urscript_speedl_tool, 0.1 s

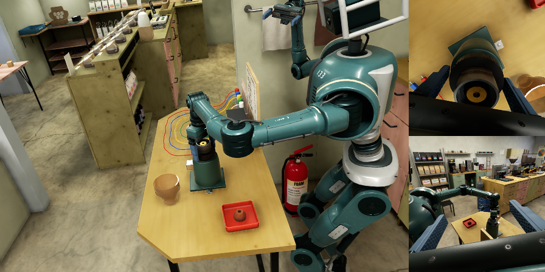R 267 277 1321, -53 7 -85, -84 -21 50, 110. L -80 656 997, 0 100 0, -63 0 -77, 92. Base. Camera 798, -6 51 86, 99 12 0

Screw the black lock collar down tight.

speedl(in_tool([0.000, 0.000, 0.000, 0.00, 0.00, 0.00]), a=5) # right
rq_move(0) # right
speedl(in_tool([0.010, 0.002, 0.000, 0.01, 0.00, -1.99]), a=5) # left
rq_move(42) # left
set_base([0.000, 0.000, 0.00])
